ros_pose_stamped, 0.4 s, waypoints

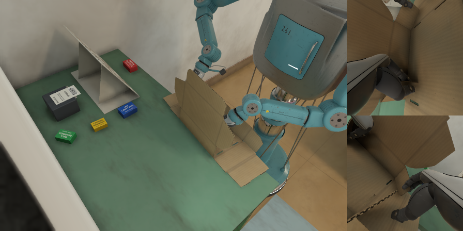R 445 -191 52, 12 3 -99, 98 14 13, 64, tips 15 8 125, 22 84 125, 3 90 126. L 493 54 26, 26 25 -93, -73 69 -2, 0, tips 17 -30 123, 20 -41 122, 4 -42 123. Base. Camera 961 472 849, -37 -56 -74, -85 53 2
right_pose: {position: {x: 0.4451, y: -0.1913, z: 0.0521}, orientation: {x: 0.655, y: 0.753, z: 0.050, w: 0.038}}
right_gripper: {position: 0.0637}
right_thumb: {thumb_x: 0.0148, thumb_y: 0.0080, thumb_z: 0.1246}
right_index: {index_x: 0.0224, index_y: 0.0835, index_z: 0.1255}
right_middle: {middle_x: 0.0033, middle_y: 0.0899, middle_z: 0.1256}
left_pose: {position: {x: 0.4931, y: 0.0541, z: 0.0259}, orientation: {x: -0.391, y: 0.902, z: 0.065, w: 0.174}}
left_gripper: {position: 0.0000}
left_thumb: {thumb_x: 0.0168, thumb_y: -0.0296, thumb_z: 0.1235}
left_index: {index_x: 0.0204, index_y: -0.0410, index_z: 0.1221}
left_middle: {middle_x: 0.0036, middle_y: -0.0423, middle_z: 0.1233}
base: {forward: 0.0000, left: 0.0000, turn_left: 0.000}

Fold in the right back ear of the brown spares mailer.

right_pose: {position: {x: 0.4106, y: -0.1993, z: 0.0521}, orientation: {x: 0.595, y: 0.774, z: 0.176, w: 0.126}}
right_gripper: {position: 0.0621}
right_thumb: {thumb_x: 0.0157, thumb_y: 0.0076, thumb_z: 0.1243}
right_index: {index_x: 0.0204, index_y: 0.0861, index_z: 0.1255}
right_middle: {middle_x: 0.0051, middle_y: 0.0836, middle_z: 0.1246}
left_pose: {position: {x: 0.4932, y: 0.0560, z: 0.0208}, orientation: {x: -0.392, y: 0.901, z: 0.066, w: 0.171}}
left_thumb: {thumb_x: 0.0247, thumb_y: -0.0558, thumb_z: 0.1134}
left_index: {index_x: 0.0181, index_y: -0.0237, index_z: 0.1114}
left_middle: {middle_x: 0.0051, middle_y: -0.0375, middle_z: 0.1205}
base: {forward: 0.0005, left: -0.0006, turn_left: 0.000}
